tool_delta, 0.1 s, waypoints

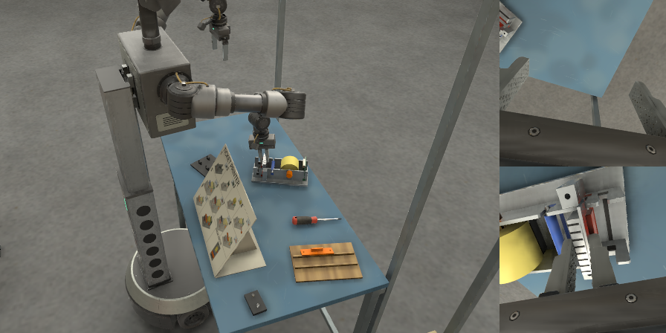R 71 1182 1454, 13 99 -2, -98 14 12, 16. L -124 792 1700, 0 100 0, -43 0 91, 110. Base. Camera 2124, 0 64 76, 100 0 0

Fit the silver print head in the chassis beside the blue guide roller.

R500501509501500499491 L500500500 B500500500
